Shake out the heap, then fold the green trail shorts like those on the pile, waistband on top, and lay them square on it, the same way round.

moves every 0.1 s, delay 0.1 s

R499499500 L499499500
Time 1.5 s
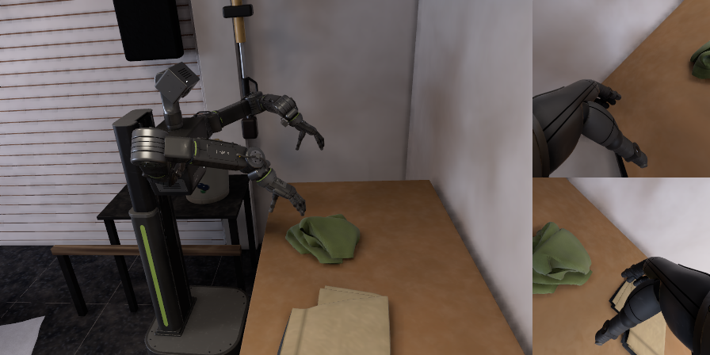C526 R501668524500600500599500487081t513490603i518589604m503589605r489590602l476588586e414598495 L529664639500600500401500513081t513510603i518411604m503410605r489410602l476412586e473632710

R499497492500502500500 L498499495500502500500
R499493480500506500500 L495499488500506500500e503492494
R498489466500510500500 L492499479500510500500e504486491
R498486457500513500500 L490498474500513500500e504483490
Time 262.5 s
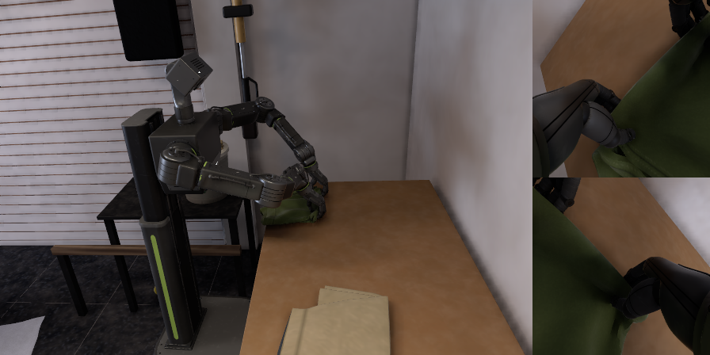C526 R529723607487599501599513494006t515536602i517555605m504554605r489552603l476551592e488657537 L535721644477597506407476526024t512479604i517441605m504443605r489443602l476442592e481637699

L496499499501500504500t500506500i500495500m500493500r500493500l500493500
L497500499501500503500t500509500i500491500m500491500r500491500l500491500
L497503500501500503500i500490500
L498506500l500495500
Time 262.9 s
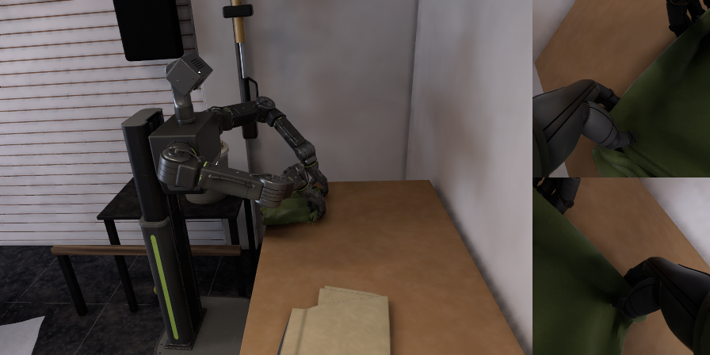C526 R529723607487599501599513494006t515536602i517555605m504554605r489552603l476551592e488657537 L534721644472596508408471526036t512485604i517436605m504436606r489436602l476434592e482637698

L498506500501500502500i500499500
hold
hold
hold
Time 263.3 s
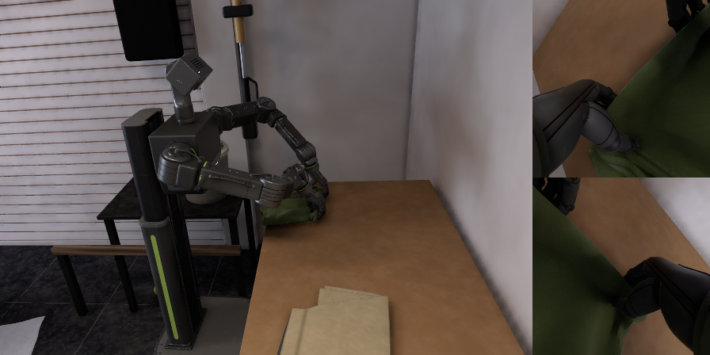C526 R529723606487599501599513494006t516536602i517555605m504553605r489552603l476551592e488657537 L534722644470595508408469525046t512490604i517431605m504431606r489432602l476429592e482637697

Li501501500
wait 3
Li500501501
hold
hold
L498501500
Lt500497500i500501500m500501500r500503500l500504500
L497501500t501485498i500507499m500504499r500506500l500506500
L496501500t502475495i500513498m500507499l500506500
L495501501t502471492i500517497m500510498r500505500l500505500
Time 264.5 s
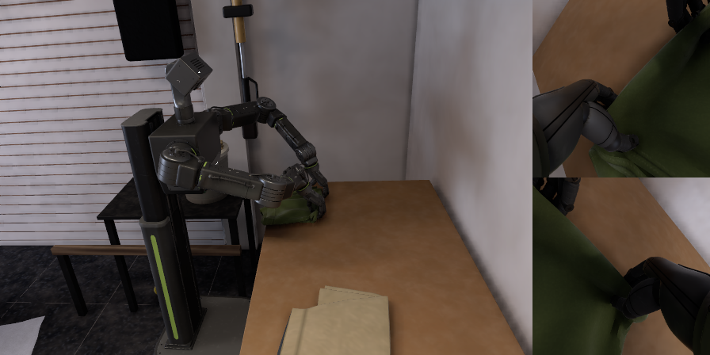C526 R529723606487599501599513494006t516536602i517555605m504553605r489552603l476551592e488657537 L534722644470595508408469525040t513485604i518433605m504433605r489434602l476433592e482637697

L495499501t502478492i500515497m500510498r500506500l500506500
L495499501t501490497m500508499r500507500l500507500
L496500501t500498500i499506499r500507500l500507500
L496501501t499501502m500503501r500506500l500506500
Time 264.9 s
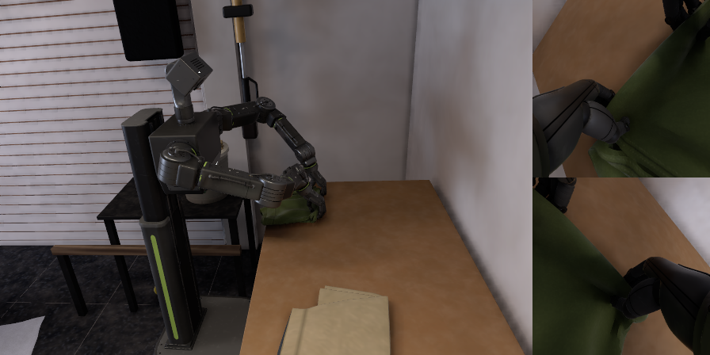C526 R529723607487599501599513494006t516536602i517555605m504553605r489552603l476551592e488657537 L532722645470595509408469525005t514462599i518445604m504444603r489442602l476440592e482637698

L495501501t500498500i500507499m500503500r500505500l500504500
L495501501t500499500r500504500l500503500
L495500501t501492497i500510498m500505499r500503500l500503500
L495501501t501488495i499511497m500505499r500503500
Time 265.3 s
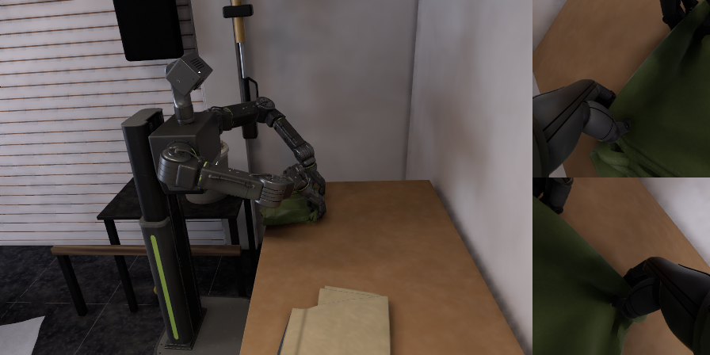C526 R529723607487599501599513494006t516536602i517555605m504553605r489552603l476551592e488657537 L531722645470595509408469525005t514464601i518447604m504447604r489448602l476446592e481637699

L495501501t501485493i499513496m500506499l500502500
L495501501t501484492i499514495m500506498r500502500l500502500
L495500502t501483492m500506498r500502500
L495500502i500515495m500507498l500502500
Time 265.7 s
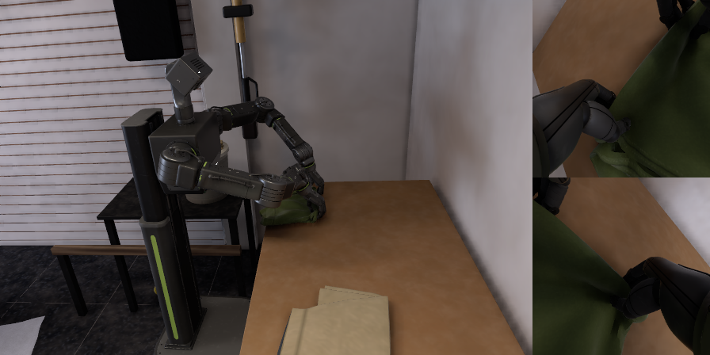C526 R529723607487599501599513494006t515536602i517555605m504553605r489552603l476551592e488657537 L530722645470595509408469525003t514463601i517448605m503449604r489451602l476449592e480637699

L495501502r500502500
L495501501t502482491i499516494l500502500
L496501501i499516494m501508497r501503499
L497500501i499517494
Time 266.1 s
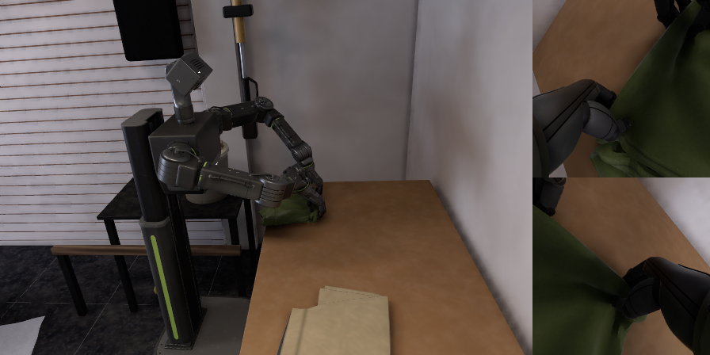C526 R529723607487599501599513494006t515535602i517554605m504553605r489552603l476551592e488657537 L529722645470595509408469525002t515463601i518447605m503449605r489452603l476451592e479637700

Ll500501500
L498501501
Lt501481491m500508497r500502500
hold
Lt501481490l500501500
Li499518493m500509496r500503499
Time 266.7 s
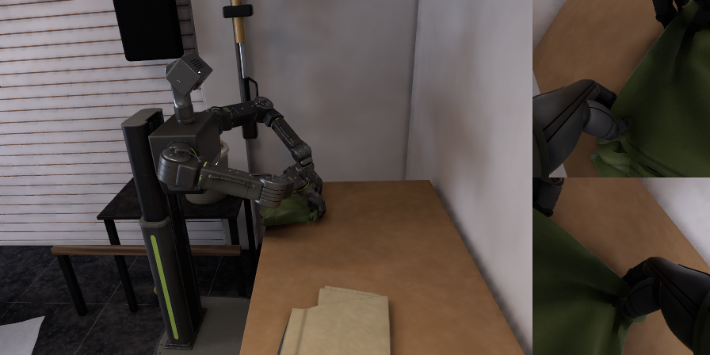C526 R529723607487599501599513494006t515535602i517554605m504553605r489552603l476551592e488657537 L529722645470595509409469525002t515463602i518447606m503450605r490453603l476453592e479637700

Lt501480489
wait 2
R498497499 L498495501499499498500
R496490499500500499500e504490500 L497489501498498496500
R495483499t501521489e506480497 L496483501498498493500
R494478499500501498500i499484495r501497500l500499500e508473499 L495479501498498492500i497518493
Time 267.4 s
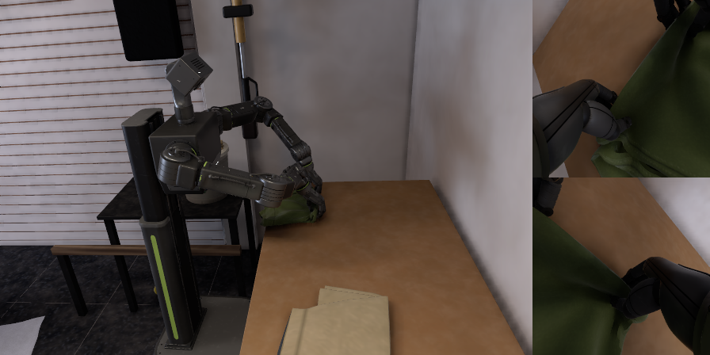C526 R529722607487599501599513495006t515535602i517554605m504553605r489552603l477551592e488656537 L528721646471596507408471525002t516463602i520447606m503450605r489454603l477454592e478637701

R493475500499501498500e507471499 L494477500498498492500
R492473500499501497500e506473500 L494475501498498493500
R492472500i500484494m500493497r500497499l500499500e505473499 L495474501498498493500i499519493l500501500
R493472500500500498500t501522488e505471501 L496473501498498494500
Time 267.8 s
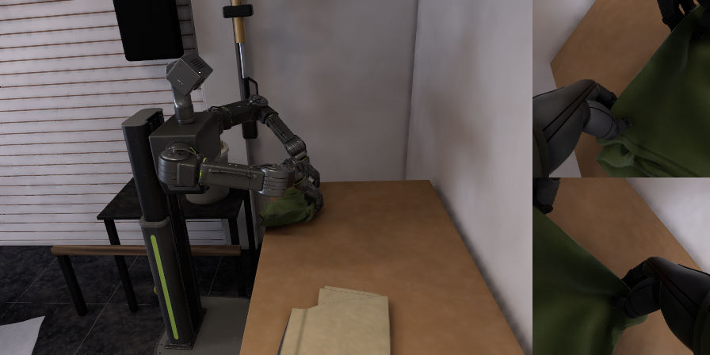C526 R527714607490599501599510494005t515535603i517553605m504552605r490551603l477550592e491647536 L527714646480598505405480523001t515463602i517447606m503450605r489455602l476454592e473635705

R493473500500500498500e504472501 L495474501498499494500
R493475500499500497500e503473502 L495475501498499495500
R492477500e502478502 L496477501499499495500
R493480500 L496480501499499496500
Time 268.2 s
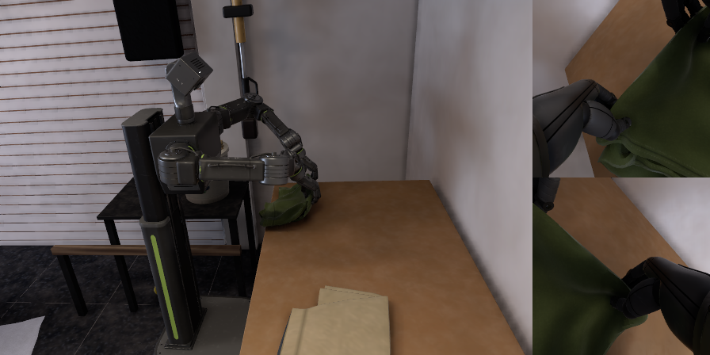C526 R525705607493600501600507494005t515535603i517553605m503552604r489550603l477549592e492637536 L526705646488599503403487522001t515463602i516447606m503450605r489455602l477455592e467634709

R495486499500500499500 L497486500
L498492500
hold
hold
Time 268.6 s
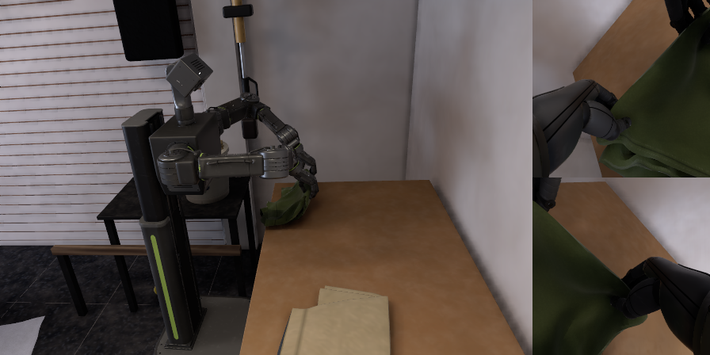C526 R523700607495600500600505494005t515535602i517553605m503552604r489550603l477549592e493633536 L525700646491600502403491521001t515463602i516447606m503450605r489455602l477455592e464633710

hold
hold
R498491499e501490501 L499491500500500499500
R497482499500499500500e500478502 L498482500500499498500e500494500
R497474500e499471500 L498474500
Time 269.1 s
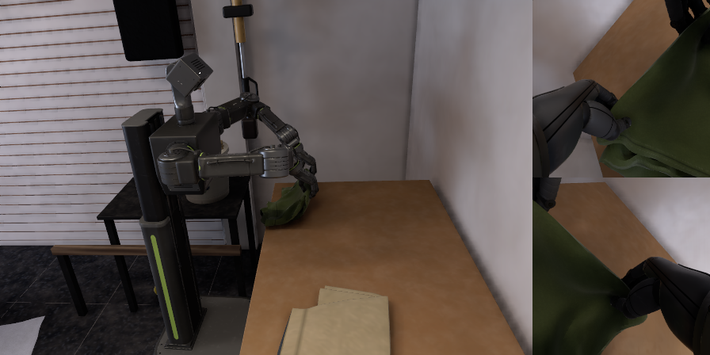C526 R523699607495600500600505494005t515535602i517553605m503552604r489550603l477549592e493632536 L525699646491600502403491522001t515463602i516447606m503450605r489455602l477455592e464633710

R496471500500498499500e498470501 L497471500500498498500
R497468500e497468503 L497468500500498498500
R497466499500498499500e495464502 L498466500499498498500
R497465499e494464503 L498465499499498498500
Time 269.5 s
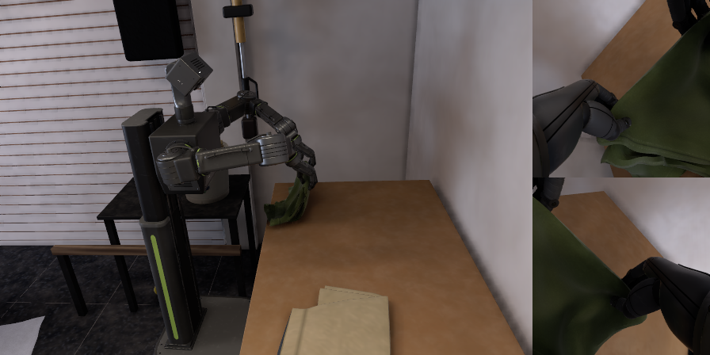C526 R522689608496600500600504496005t515535602i517553605m503552604r489550603l477549592e492622536 L525689646494600501402494519001t515463602i516448606m503450605r489455602l477455592e462631712

R497463499500498499500e492464501 L498463499500498498500
R497461499e490462502 L498461498500498498500
R497459498e488462502 L498459498
R497457497500500499500e484458503 L498457497500500498500
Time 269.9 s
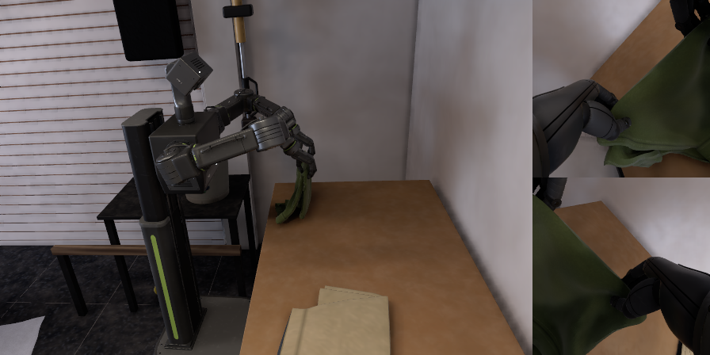C526 R522677608497600500600503498005t516535602i517553605m503552604r489550603l477549592e489609536 L525677646496600501402496517001t515463602i516448606m503450605r489455602l477455592e460628712

R497455496e483461500 L498455496
R497454494499501498500e484467496 L498454493500501498500
R496455491e483469494 L498455491499501498500
R496461488500501498500e482470494 L498460488499502498500
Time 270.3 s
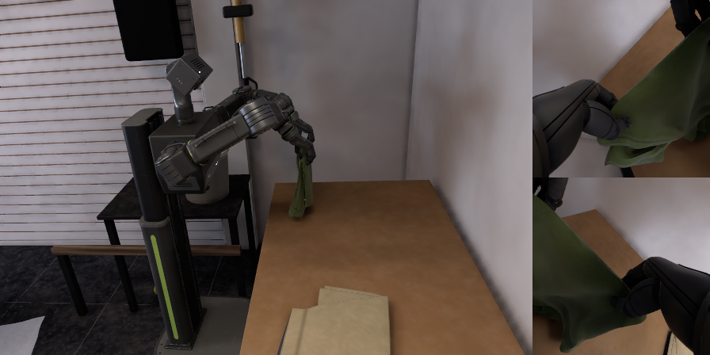C526 R521662606498600500600502498005t516535602i517553605m503552604r489550603l477549592e484595536 L525662645498600500402498518001t515463602i516448606m503450605r489455602l477455592e460625712

R495466486500502498500e482474491 L497466486
R493471479500502499500e484481483 L496472478500502499500
R492475470500502500500e485486474 L495476470e520478484
R491479461500502500500 L494480461500502500500e523470479
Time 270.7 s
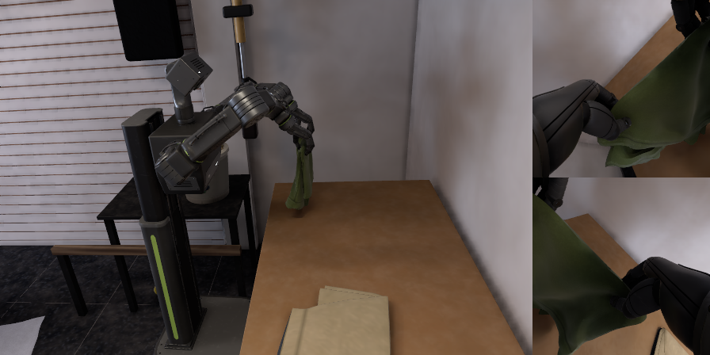C526 R520651601500600500600500496005t515535602i517553605m503552604r489550603l477549592e478586532 L524650640500600500402500520001t515463602i516448606m503450605r489455602l477455592e464621710

R490484456500502500500e480486465 L493483456500502500500e522464475
R489489457500502500500e477485469 L492488456500503500500e520463473
R489493459499503500500e478488471 L492493459e517463472
R490496462e482495472 L492497462500502500500e514466472
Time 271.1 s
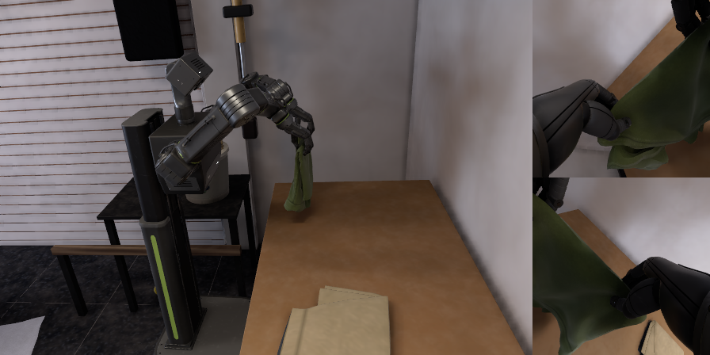C526 R518646587500600501600500494005t515535602i517553605m503552604r489550603l477549592e472581519 L523645625500600500403500522001t515463602i516448606m503450605r489455602l477455592e472609702

R490498464499503501500e485500471 L493498464500503500500e513469471
R491499465500503501500e485502472 L494499464e514474471
R491500466500503501500 L495499465500503499500
R491499467500503500500 L495499467
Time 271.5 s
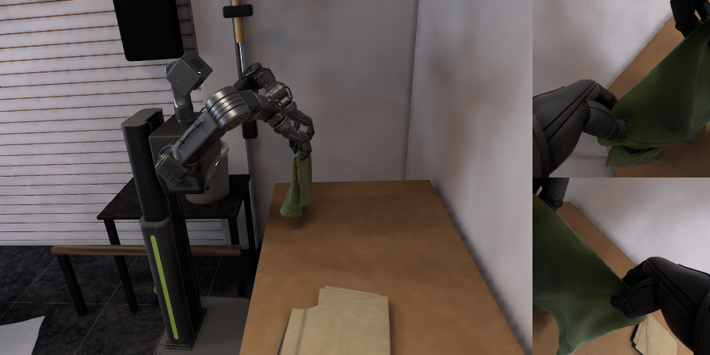C526 R516645574500600500600500490005t515535602i517553605m503552604r489550603l477549592e466580509 L522645612500600500403500525001t515463602i516448606m503450605r489455602l477455592e477598693

R491499469 L494499469499503500500
R492499471499502500500 L494499471
R493499475499502500500 L495499474499502500500
R495499483 L497499483
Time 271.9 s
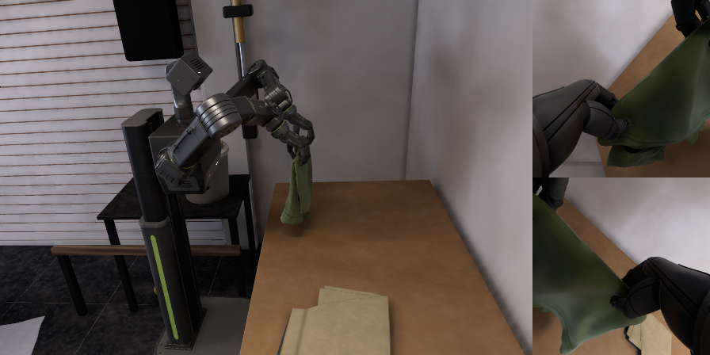C526 R514645564500600500599500488005t515535602i517553605m503552604r489550603l477549592e461582500 L521645602500600500404500528001t515463602i516448606m503450605r489455602l477455592e482594684

L498499491
hold
hold
hold
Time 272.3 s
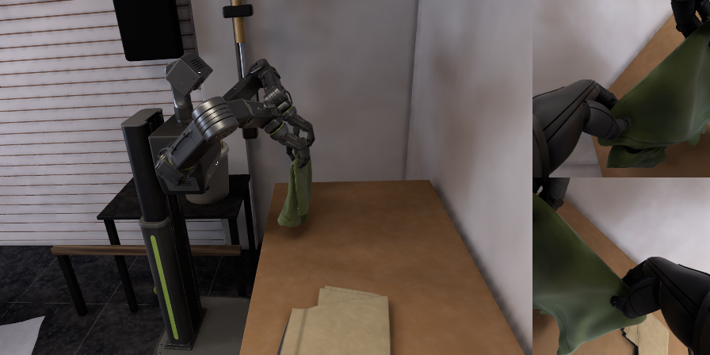C526 R513645561500600500599500487005t515535602i517553605m503552604r489550603l477549592e459583496 L521645598500600500404500528001t515463602i516448606m503450605r489455602l477455592e484593680

hold
hold
hold
hold
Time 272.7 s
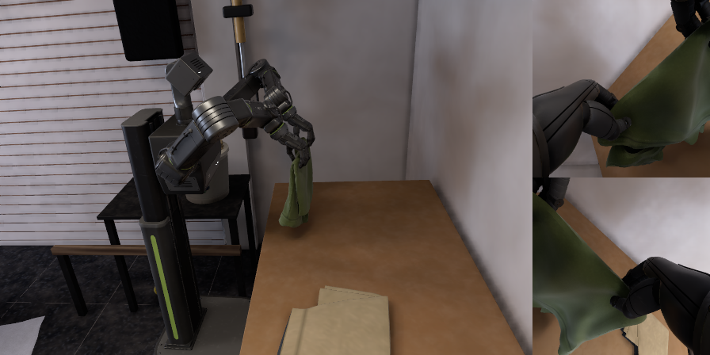C526 R513645561500600500599500487005t515535602i517553605m503552604r489550603l477549592e459582496 L521645598500600500404500529001t515463602i516448606m503450605r489455602l477455592e484593680

hold
hold
hold
hold
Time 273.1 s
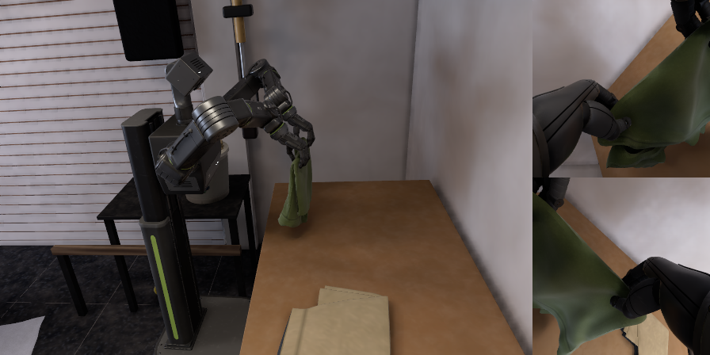C526 R513645561500600500599500487005t515535602i517553605m503552604r489550603l477549592e459582496 L521645598500600500404500529001t515463602i516448606m503450605r489455602l477455592e484593680

hold
hold
hold
hold
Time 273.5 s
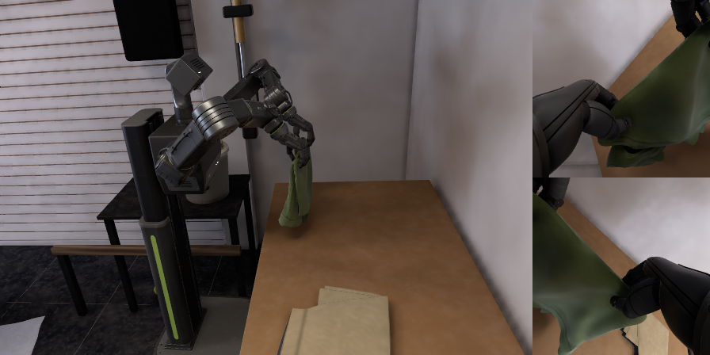C526 R513645561500600500599500487005t515535602i517553605m503552604r489550603l477549592e459582496 L521645598500600500404500529001t515463602i516448606m503450605r489455602l477455592e484593680

hold
hold
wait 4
B500496500
B500488500
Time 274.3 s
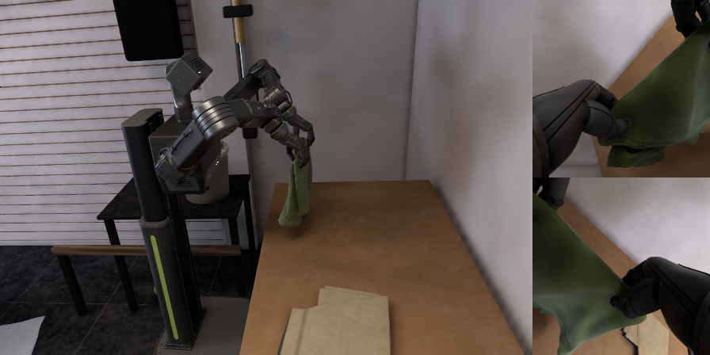C526 R513645561500600500599500487005t515535602i517553605m503552604r489550603l477549592e459582496 L521645598500600500404500529001t515463602i516448606m503450605r489455602l477455592e484593680

B500479500
B500470500
B500462500
B500455500
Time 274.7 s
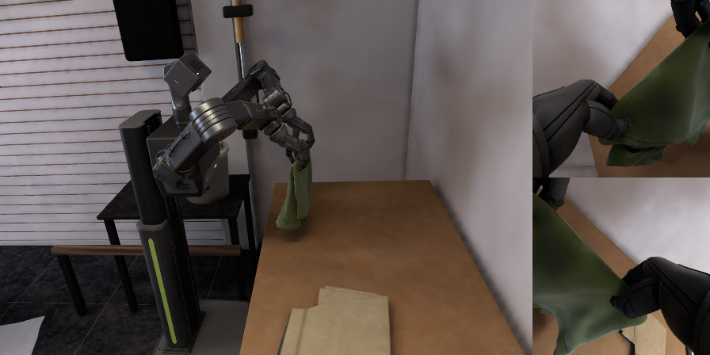C526 R512645554500600499599500487005t515535602i517553605m503552604r489550603l477549592e458583488 L520645591500600499404500529001t515463602i516448606m503450605r489455602l477455592e484593672

B500448499
B500442499
B500437500
B500434500
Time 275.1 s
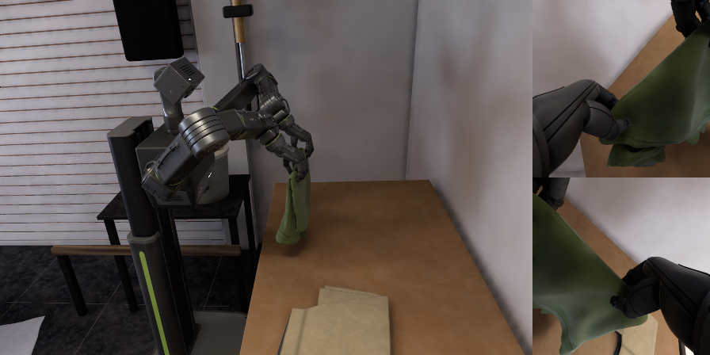C526 R509645533500600499599500487005t515535602i517553605m503552604r489550603l477549592e455582468 L517645570500600499404500529001t515463602i516448606m503450605r489455602l477455592e481593651

B500431500
B500429499
B500428500
B500429500
